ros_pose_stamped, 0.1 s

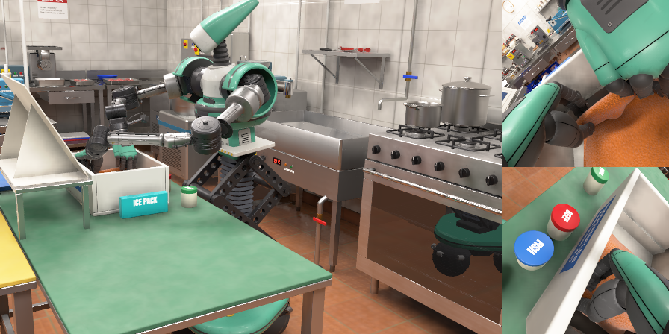R 436 16 54, -1 -24 -97, -1 97 -24, 5, tips 15 27 125, 24 48 125, 6 48 126, -10 43 56, -22 42 51. L 560 12 54, -1 -24 -97, 1 97 -24, 6, tips 16 -41 123, 23 -64 125, 8 -60 125, -10 -43 56, -22 -42 51. Base. Camera 1091 1772 548, -54 -81 -24, -83 55 3
right_pose: {position: {x: 0.4357, y: 0.0156, z: 0.0540}, orientation: {x: 0.003, y: -0.993, z: 0.120, w: 0.006}}
right_gripper: {position: 0.0055}
right_thumb: {thumb_x: 0.0146, thumb_y: 0.0272, thumb_z: 0.1252}
right_index: {index_x: 0.0243, index_y: 0.0478, index_z: 0.1250}
right_middle: {middle_x: 0.0064, middle_y: 0.0475, middle_z: 0.1257}
right_ring: {ring_x: -0.0098, ring_y: 0.0426, ring_z: 0.0556}
right_little: {little_x: -0.0218, little_y: 0.0417, little_z: 0.0507}
left_pose: {position: {x: 0.5598, y: 0.0125, z: 0.0537}, orientation: {x: -0.003, y: -0.993, z: 0.119, w: 0.002}}
left_gripper: {position: 0.0057}
left_thumb: {thumb_x: 0.0161, thumb_y: -0.0415, thumb_z: 0.1235}
left_index: {index_x: 0.0231, index_y: -0.0644, index_z: 0.1249}
left_middle: {middle_x: 0.0078, middle_y: -0.0599, middle_z: 0.1253}
left_ring: {ring_x: -0.0105, ring_y: -0.0432, ring_z: 0.0557}
left_little: {little_x: -0.0220, little_y: -0.0419, little_z: 0.0510}
base: {forward: 0.0000, left: 0.0000, turn_left: 0.000}

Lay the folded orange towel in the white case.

right_pose: {position: {x: 0.4346, y: 0.0132, z: 0.0493}, orientation: {x: 0.003, y: -0.992, z: 0.128, w: 0.006}}
right_gripper: {position: 0.0005}
right_thumb: {thumb_x: 0.0196, thumb_y: 0.0679, thumb_z: 0.1081}
right_index: {index_x: 0.0175, index_y: 0.0307, index_z: 0.1172}
right_middle: {middle_x: 0.0038, middle_y: 0.0309, middle_z: 0.1152}
right_ring: {ring_x: -0.0102, ring_y: 0.0424, ring_z: 0.0559}
right_little: {little_x: -0.0214, little_y: 0.0415, little_z: 0.0510}
left_pose: {position: {x: 0.5598, y: 0.0103, z: 0.0495}, orientation: {x: -0.003, y: -0.992, z: 0.126, w: 0.003}}
left_gripper: {position: 0.0004}
left_thumb: {thumb_x: 0.0194, thumb_y: -0.0707, thumb_z: 0.1076}
left_index: {index_x: 0.0211, index_y: -0.0494, index_z: 0.1199}
left_middle: {middle_x: 0.0054, middle_y: -0.0433, middle_z: 0.1169}
left_ring: {ring_x: -0.0102, ring_y: -0.0428, ring_z: 0.0557}
left_little: {little_x: -0.0216, little_y: -0.0419, little_z: 0.0510}
base: {forward: 0.0001, left: 0.0002, turn_left: 0.000}
